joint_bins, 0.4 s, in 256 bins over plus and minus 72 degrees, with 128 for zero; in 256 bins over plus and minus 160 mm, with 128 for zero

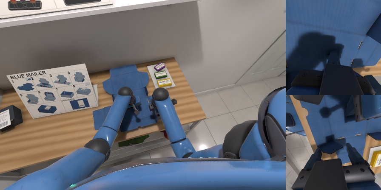R joints -6 -4 109 0 -100 -86, 420 -182 75, 9 0 -100, 100 3 9, 83. L joints -30 22 63 12 -78 30, 498 -79 15, 1 -24 -97, 2 -97 24, 0. Torso joints 830. Base. Camera 87 -14 861, 51 -13 -85, -25 -97 0

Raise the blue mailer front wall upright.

129 132 129 128 134 127 221 128 128 128 128 128 128 0 128 128 128 128
